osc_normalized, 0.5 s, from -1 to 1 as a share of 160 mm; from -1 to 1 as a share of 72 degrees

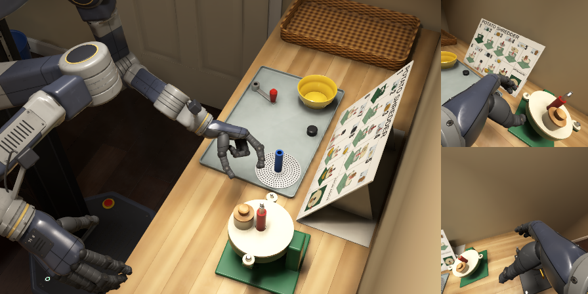R 524 -319 1220, 31 60 -74, 88 -47 -1, 96, tips 15 -12 123, 21 106 124, 4 106 125, -13 107 122, -28 104 102. L 570 94 980, 63 -49 -61, -62 -79 0, 60, tips 15 -11 125, 24 -87 126, 7 -85 125, -10 -40 66, -21 -39 59. Base. Camera 917 -597 1997, -33 55 -77, 87 48 -3

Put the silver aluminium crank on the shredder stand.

[-0.001, 0.002, 0.001, 0.000, 0.000, 0.000, -1.00, 0.000, 0.000, 0.000, 0.000, 0.000, 0.000, 0.000, 0.000, 0.000, 0.000, 0.000, 0.000, 0.000, 0.000, 0.000, -0.235, 0.690, -0.136, 0.006, -0.001, -0.035, 0.18, 0.001, -0.028, 0.005, 0.000, 0.057, 0.004, 0.000, 0.051, 0.001, 0.000, 0.000, 0.007, -0.001, 0.003, 0.007, 0.000, 0.000, 0.000]
